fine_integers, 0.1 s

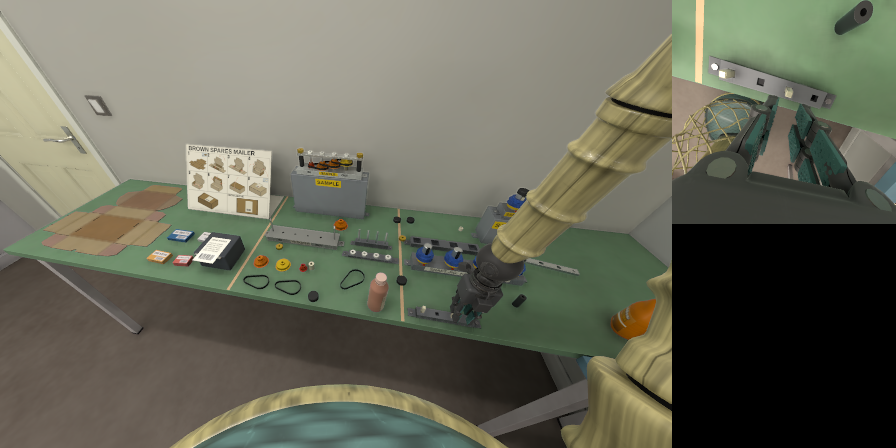R 445 -388 955, 0 -1 -100, -23 -97 1, 26. Base. Camera 136 -3 1575, 76 -4 -65, -5 -100 0
44505,-38769,95518,31082,-3687,87,2554,0,0,0

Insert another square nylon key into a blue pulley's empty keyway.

44426,-38703,94686,31141,-3679,87,2554,9,1,3
